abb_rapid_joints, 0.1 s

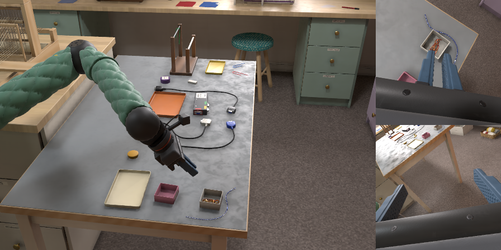R joints 43 25 -11 118 -76 87 -17, 651 -94 1019, -8 95 -30, 99 4 -14, 110. L joints 45 105 -42 119 65 -79 -102, 569 754 937, 34 50 -80, 83 -56 0, 14. Torso joints 463. Camera 1225 112 1653, -61 59 -53, 70 71 -2
T_ROB_R: MoveAbsJ [42.6,24.8,-11.4,118.4,-75.6,86.9,-16.7], vmax, fine, tool0;
T_ROB_R: g_MoveTo 110.0;
T_ROB_L: MoveAbsJ [45.5,105.1,-42.3,119.2,64.6,-79.1,-101.5], vmax, fine, tool0;
T_ROB_L: g_MoveTo 14.0;
Set_torso [462.6];

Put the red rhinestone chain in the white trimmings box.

Stop;
